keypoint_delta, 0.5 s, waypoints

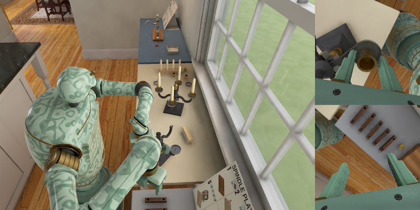R -30 685 329, 0 100 0, 86 0 -51, 69. L -69 849 597, 2 100 3, -98 3 -18, 39. Base. Camera 1023, 0 68 74, 100 0 0

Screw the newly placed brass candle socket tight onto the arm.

R500500500 L500500501539500503461502494 B500500500
